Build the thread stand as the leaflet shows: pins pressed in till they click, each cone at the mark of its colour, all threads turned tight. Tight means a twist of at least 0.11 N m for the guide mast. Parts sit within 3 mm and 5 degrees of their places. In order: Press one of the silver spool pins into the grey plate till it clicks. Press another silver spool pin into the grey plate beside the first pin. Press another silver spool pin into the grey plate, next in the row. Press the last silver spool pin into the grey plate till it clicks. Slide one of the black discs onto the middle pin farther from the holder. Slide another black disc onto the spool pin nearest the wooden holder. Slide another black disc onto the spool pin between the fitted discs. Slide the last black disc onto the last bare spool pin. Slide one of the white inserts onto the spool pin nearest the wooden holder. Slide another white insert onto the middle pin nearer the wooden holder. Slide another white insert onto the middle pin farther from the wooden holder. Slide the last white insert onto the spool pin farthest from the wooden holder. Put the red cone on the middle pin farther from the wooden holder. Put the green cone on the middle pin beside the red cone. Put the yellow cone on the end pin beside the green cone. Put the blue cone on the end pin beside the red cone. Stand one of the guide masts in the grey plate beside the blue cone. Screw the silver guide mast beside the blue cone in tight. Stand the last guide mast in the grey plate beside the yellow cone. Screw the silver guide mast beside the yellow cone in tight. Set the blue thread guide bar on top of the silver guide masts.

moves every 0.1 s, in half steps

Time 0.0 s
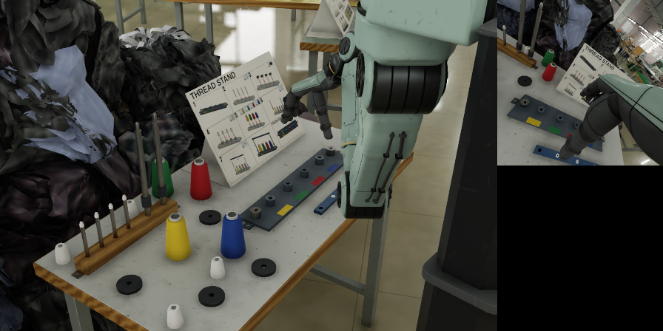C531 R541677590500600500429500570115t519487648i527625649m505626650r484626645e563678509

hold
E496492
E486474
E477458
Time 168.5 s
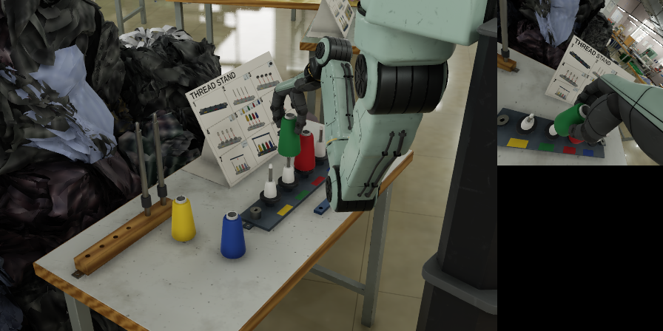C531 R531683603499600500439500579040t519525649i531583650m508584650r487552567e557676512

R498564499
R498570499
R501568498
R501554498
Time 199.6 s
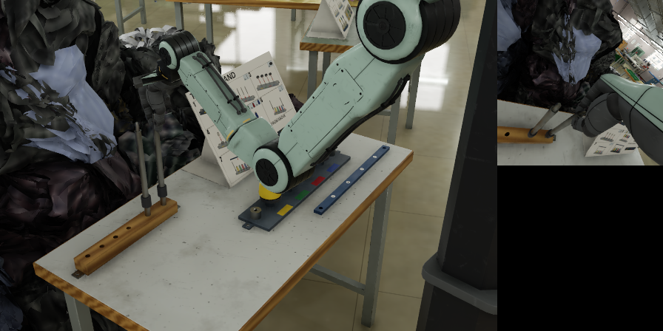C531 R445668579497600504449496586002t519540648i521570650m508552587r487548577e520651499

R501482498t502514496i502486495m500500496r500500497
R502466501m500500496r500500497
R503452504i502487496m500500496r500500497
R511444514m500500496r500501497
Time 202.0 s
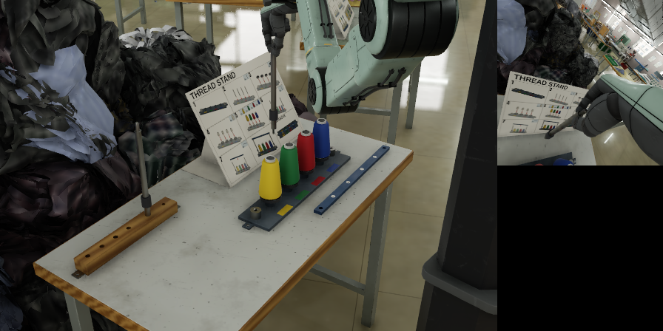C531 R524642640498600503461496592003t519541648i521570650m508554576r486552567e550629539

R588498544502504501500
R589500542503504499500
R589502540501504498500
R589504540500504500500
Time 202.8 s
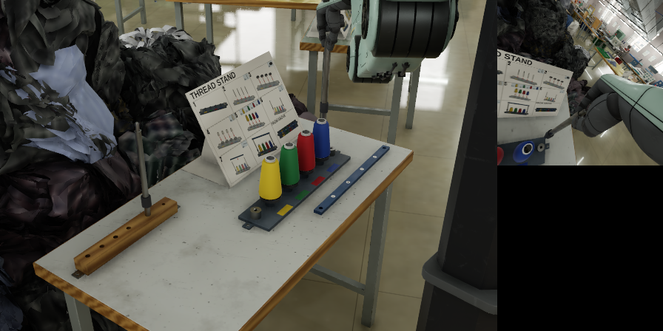C531 R564646658498600503466496594003t519541648i521570650m508554576r486552567e570615548

R556542518502502501500t503514496
R532542511
R514534504503502499500
R504522500
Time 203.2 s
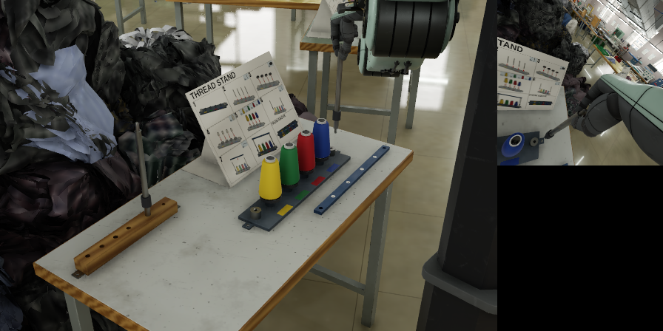C531 R572655661498600504467496594002t520541648i521570650m508554576r486552567e574614548

hold
hold
hold
hold
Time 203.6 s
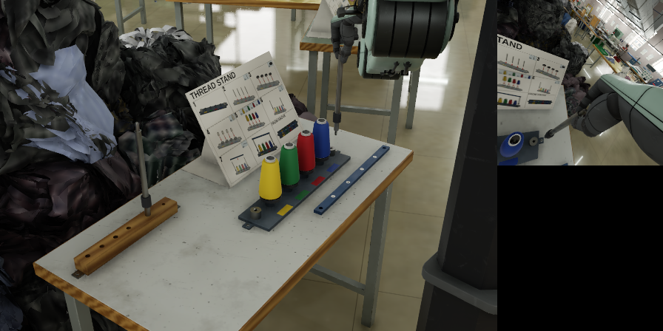C531 R573656661498600504467495594002t520541648i521570650m508554576r486552567e574615548

R496500494
R493502488
R489506481
R486506478
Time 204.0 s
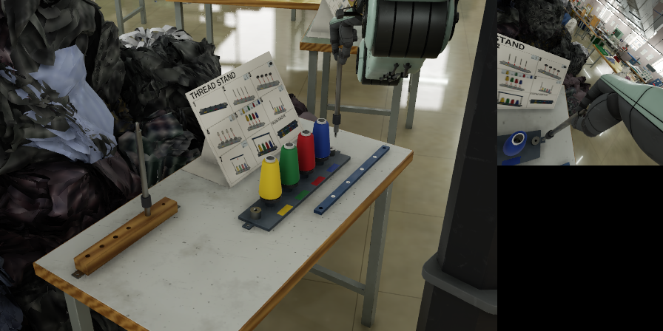C531 R571657658498600504467495594002t520541648i521570650m508554576r486552567e574618546

R487506476
R487508476502500501500
R489506481
R492504485
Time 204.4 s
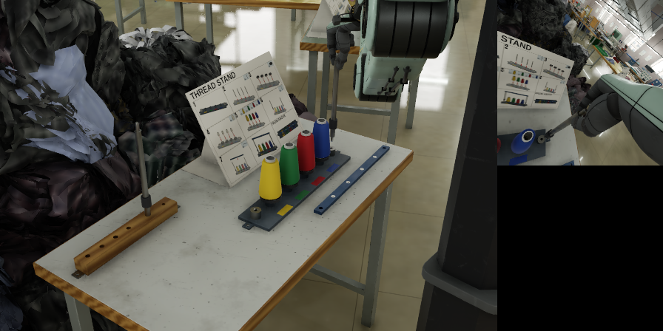C531 R569658654498600506467494594002t520541648i521570650m508554576r486552567e572625541

hold
hold
hold
R502500501
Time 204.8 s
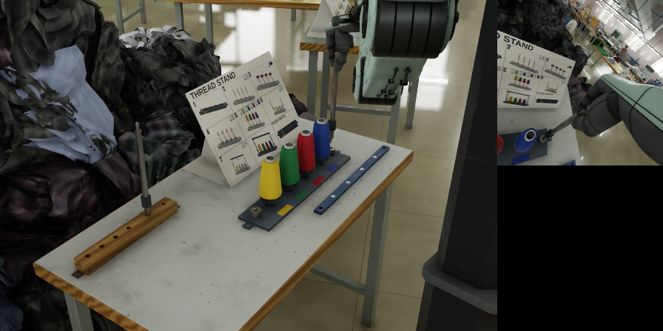C531 R568659653498600505467494594002t520541648i521570650m508554576r486552567e572626541

R502504501
R502506501
R504508502
R504508502
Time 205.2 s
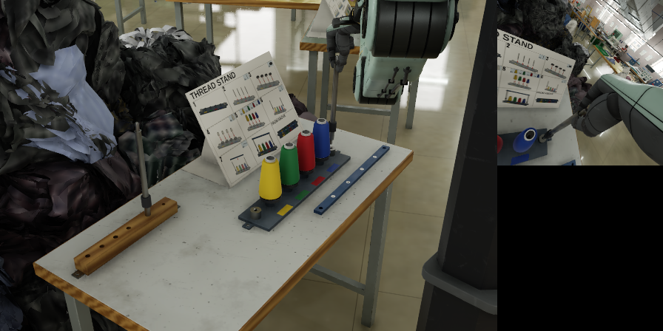C531 R569660653498600505467494594002t520541648i521570650m508554576r486552567e572626541

R502508501
R500508500
R498508499
R498508499
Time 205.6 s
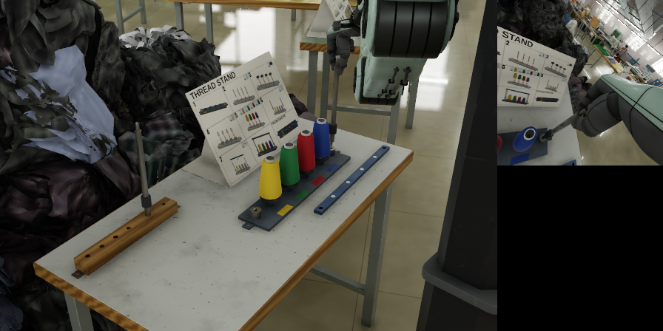C531 R569662653498600505467494594002t520541648i521570650m508554576r486552567e572626541

R500510500
R500510500
R500498500
hold
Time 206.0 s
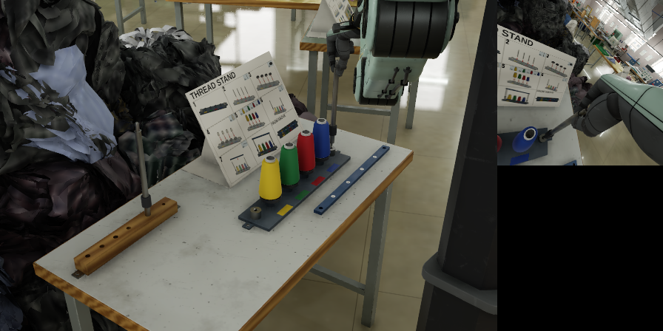C531 R569663654498600505467494594002t520541648i521570650m508554576r486552567e572626541

R500500500
hold
hold
hold
R500498500
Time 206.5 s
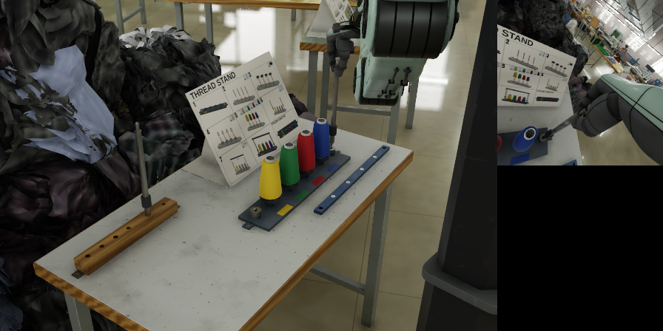C531 R569663654498600505467494594002t520541648i521570650m508554576r486552567e572626541

R500490500
R500480500
R501472503
R505470509
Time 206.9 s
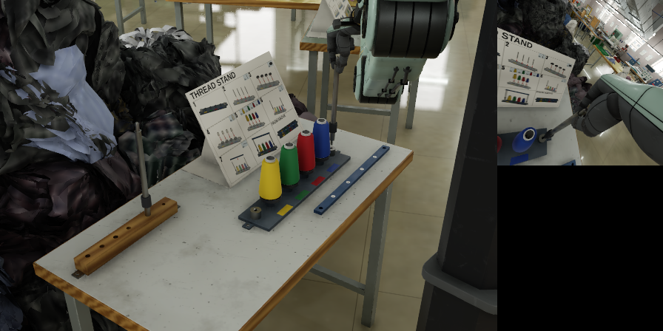C531 R569660654498600505467494594002t520541648i521570650m508554576r486552567e572625541

R510474520
R515484529
R515490529
R512494521
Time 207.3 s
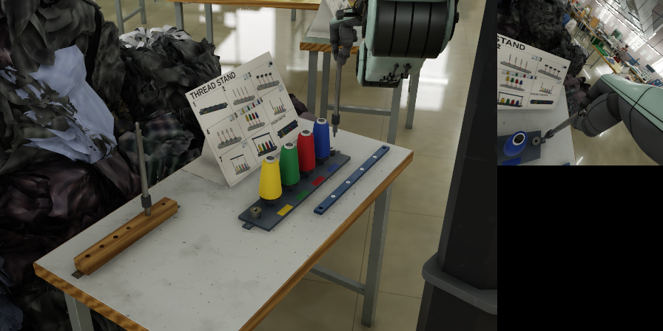C531 R572656659498600505467495594002t520541648i521570650m508554576r486552567e574617546

R506496510
hold
hold
R495500496
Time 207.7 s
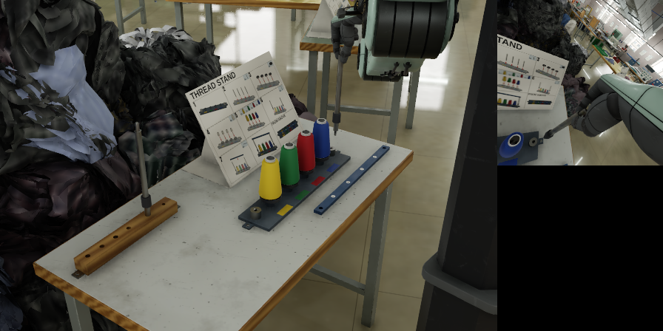C531 R573656661498600505467494594002t520541648i521570650m508554576r486552567e574615547

R494504490
R491506482
R487506476
R485506475
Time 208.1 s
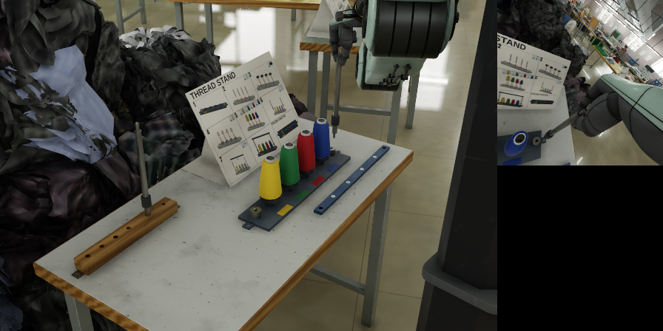C531 R571657657498600506467494594002t520541648i521570650m508554576r486552567e573621544

R487506476499500502500
R489506481
R493504488
R496502494
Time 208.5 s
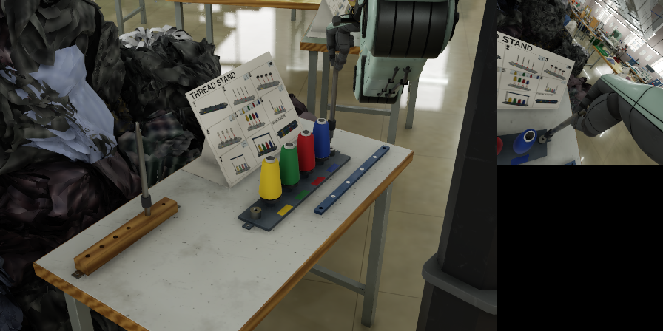C531 R568659653497600506467494594002t520541648i521570650m508554576r486552567e572626541

hold
hold
R500500500
R502504501
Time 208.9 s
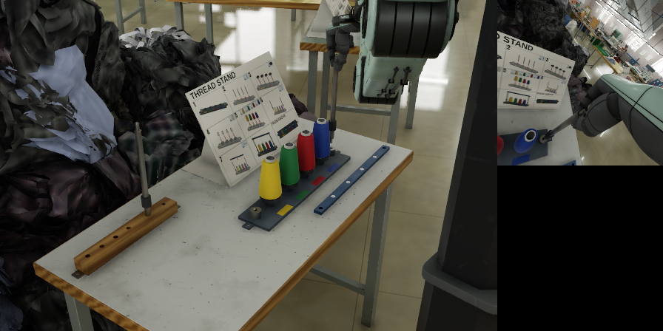C531 R568659653497600505467494594002t520541648i521570650m508554576r486552567e572626541

R502508501
R502508501
R502508501
R502508501
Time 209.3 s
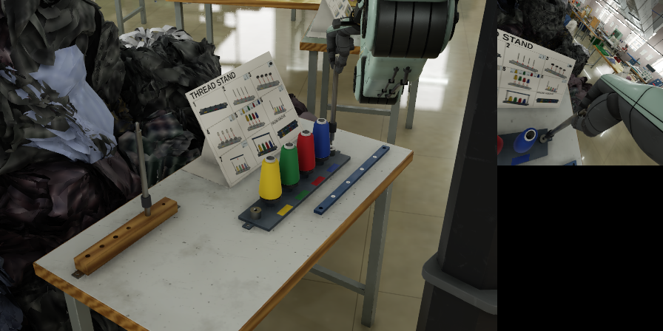C531 R569661653497600505467494594002t520541648i521570650m508554576r486552567e572626541

R500508500
R498508499
R498508499
R501510498
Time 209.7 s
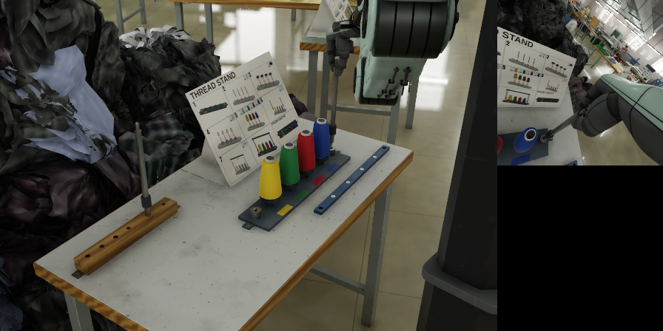C531 R568663654497600505467494594002t520541648i521570650m508554576r486552567e572626541

R501510498
R500496500
hold
hold
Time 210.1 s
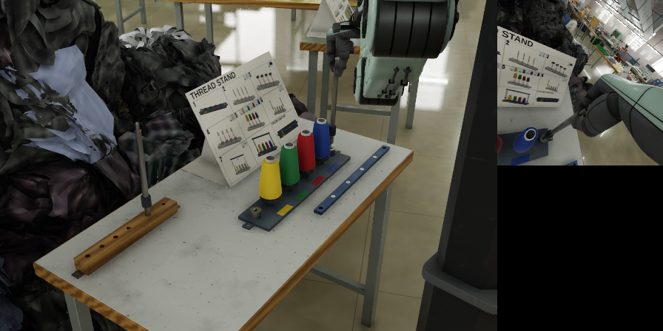C531 R569663654497600505467494594002t520541648i521570650m508554576r486552567e572626541

hold
hold
hold
R502488501
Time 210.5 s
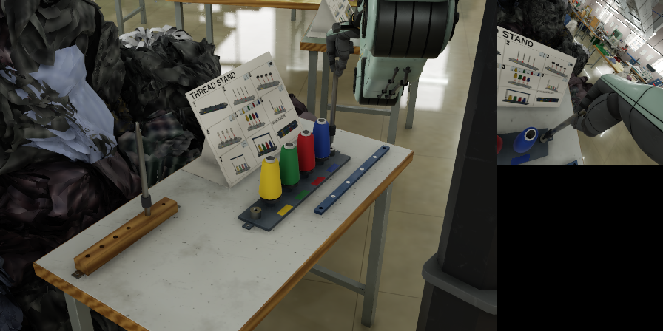C531 R569663654497600505467494594002t520541648i521570650m508554576r486552567e572626541

R502478501
R503472504
R505472509
R510476520
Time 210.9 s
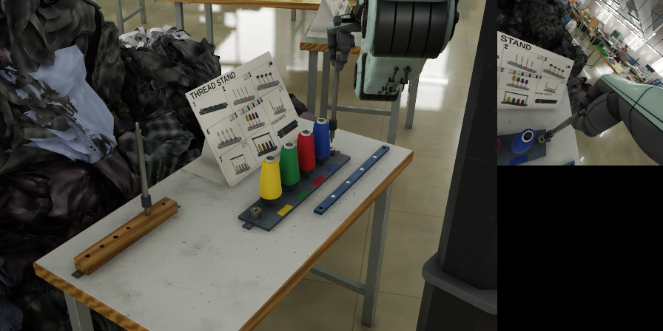C531 R569658655497600505467494594002t520541648i521570650m508554576r486552567e573624542

R517486530
R517490530
R512494521
R506496510
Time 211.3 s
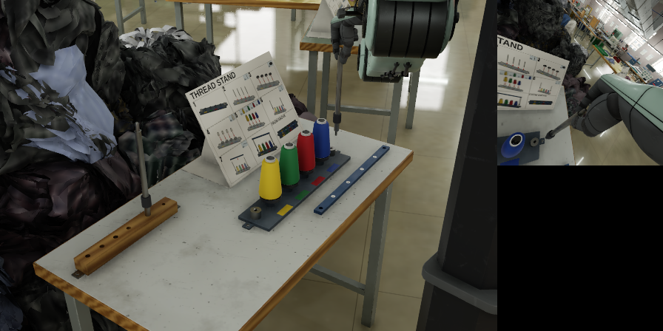C531 R572656660497600505467495594002t520541648i521570650m508554576r486552567e575615547

hold
hold
hold
R497502496
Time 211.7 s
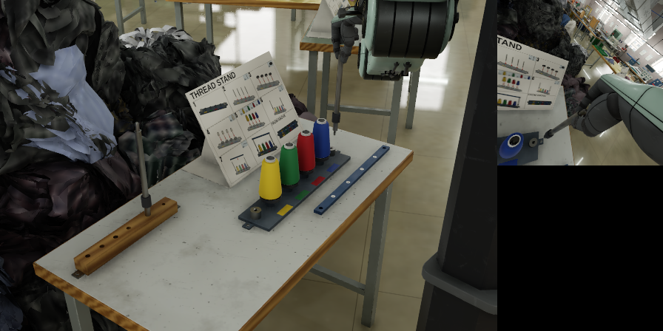C531 R573656661497600505467494594002t520541648i521570650m508554576r486552567e575615547

R494504490503500499500
R489504481
R485506475501500498500
R485506475
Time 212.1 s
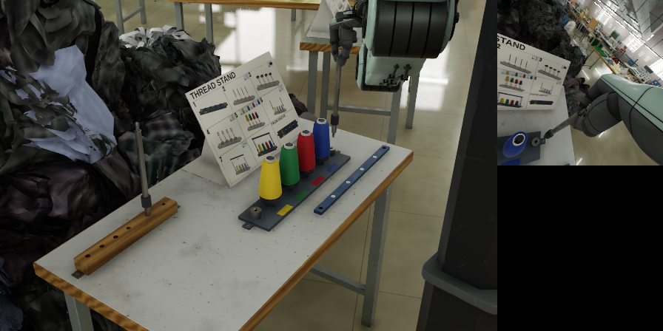C531 R571657657498600507467493594002t520541648i521570650m508554576r486552567e573621544

R487508476
R489506481
R491504487501500498500
hold
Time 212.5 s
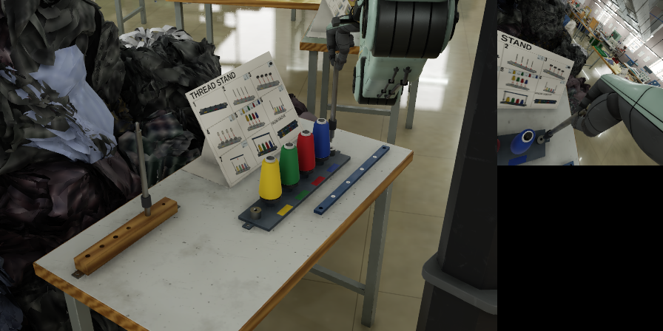C531 R568659654499600507468493594002t520541648i521570650m508554576r486552567e572627540

R499500497
hold
hold
R501502498
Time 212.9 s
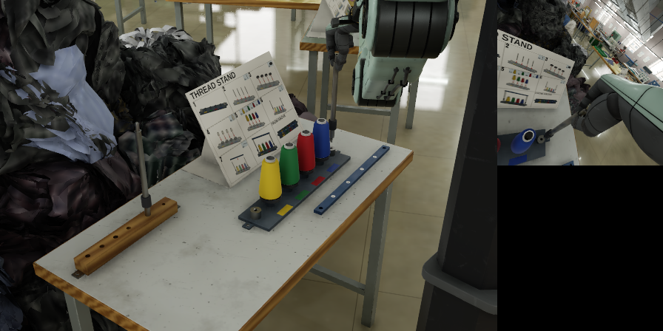C531 R568659653499600507467493594002t520541648i521570650m508554576r486552567e571627540

R499504497
R497508496
R496508498
R498508499
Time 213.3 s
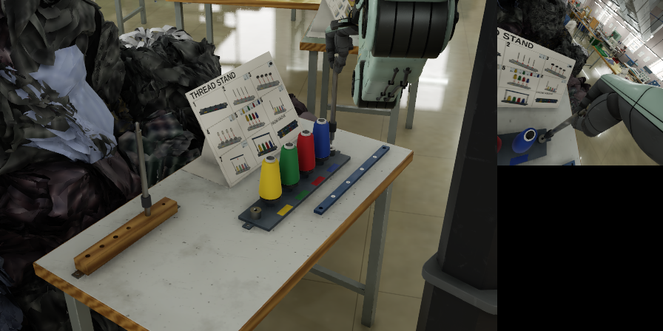C531 R568661653499600507467493594002t520541648i521570650m508554576r486552567e571628540

R500508500
R500508500
R500508500
R500508500
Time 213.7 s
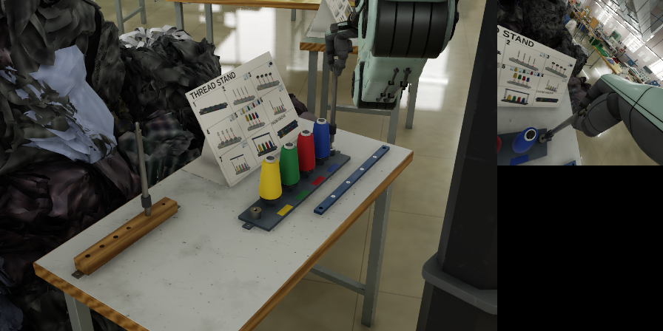C531 R568663653499600507467493594002t520541648i521570650m508554576r486552567e571628539

R500508500
R500508500
R502512501
R502516501
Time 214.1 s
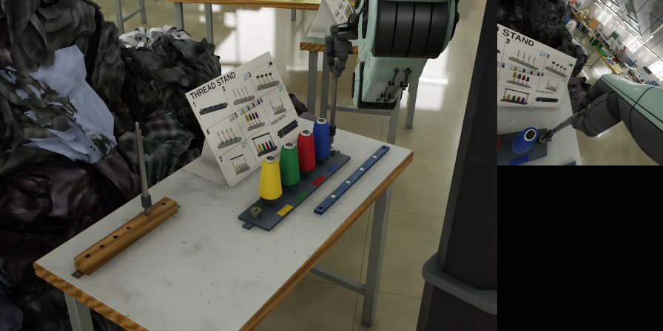C531 R568664653499600508467493594002t520541648i521570650m508554576r486552567e571628539

R500500500
hold
hold
R498500499
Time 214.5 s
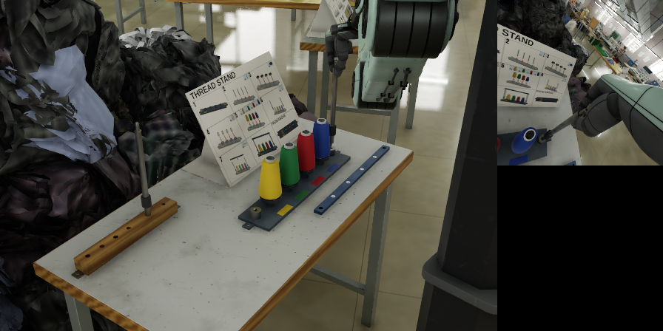C531 R568663653499600507467493594002t520541648i521570650m508554576r486552567e571628539

hold
hold
R500490500
R500480500
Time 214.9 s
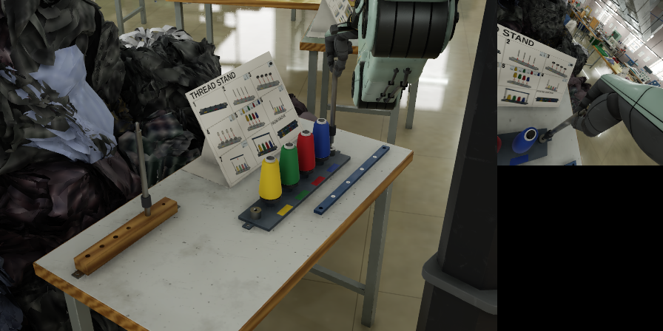C531 R568663653499600507467493594003t520541648i521570650m508554576r486552567e571628539

R502470505
R508470511
R516476523
R520484534
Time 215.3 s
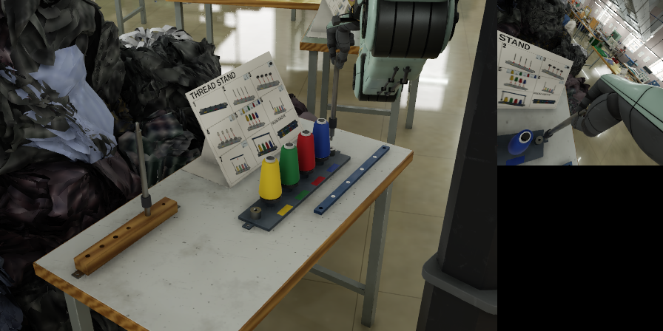C531 R570658656499600507467493594003t520541648i521570650m508554576r486552567e572624543

R520490534
R513496524
R506496510
hold
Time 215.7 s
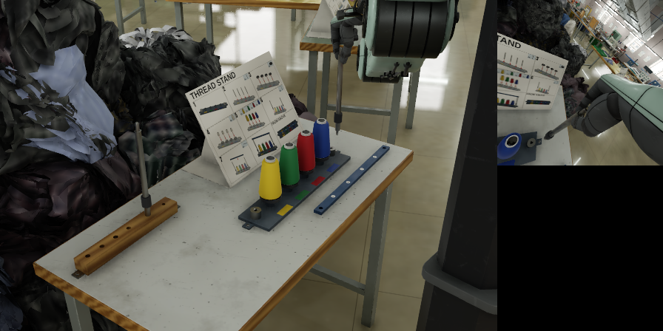C531 R573657661499600507467493594002t520541648i521570650m508554576r486552567e574616547

hold
R500500500
hold
R498500499
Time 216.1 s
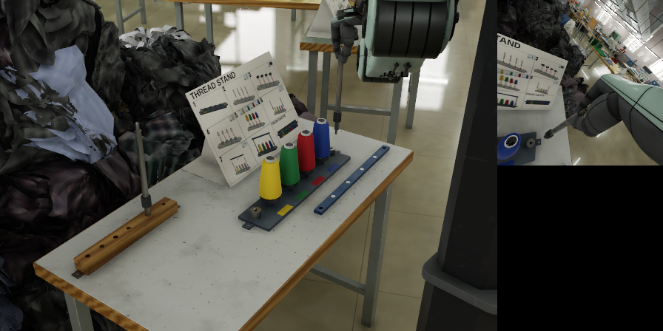C531 R573656661499600507467493594003t520541648i521570650m508554576r486552567e574616547

R496500494
R493502488
R489504481
R487506476
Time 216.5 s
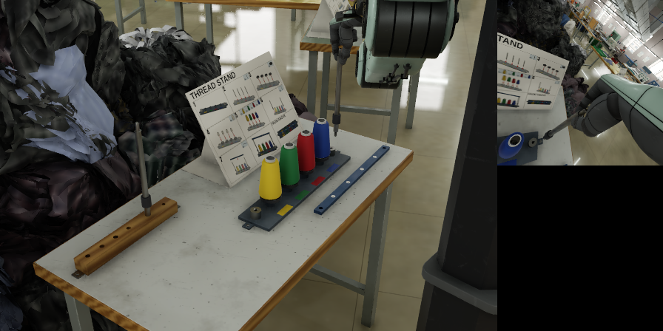C531 R571657659499600507468493594003t520541648i521570650m508554576r486552567e573620545

R486508473502500501500
R487506476
R490506480
R492504485
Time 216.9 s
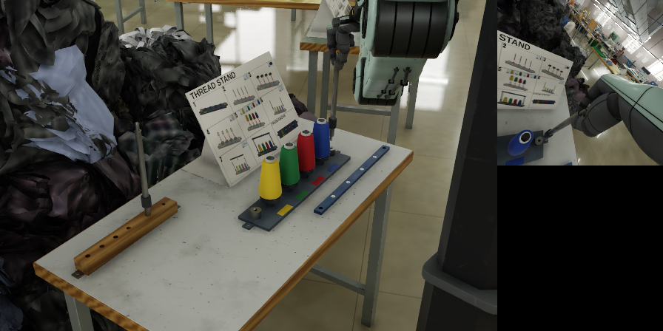C531 R569659654499600509468492594003t520541648i521570650m508554576r486552567e572627540

hold
hold
hold
R501500498
